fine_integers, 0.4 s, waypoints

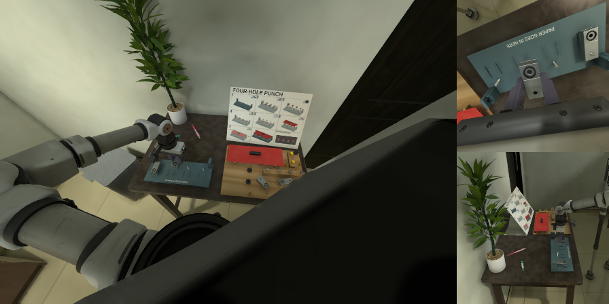R 694 -11 114, 0 0 -100, 65 76 0, 28. Camera 235 -35 702, 53 -28 -80, -47 -88 0
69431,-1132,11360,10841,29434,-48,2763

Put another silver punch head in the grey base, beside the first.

72117,3434,8348,9300,29958,-4,1939
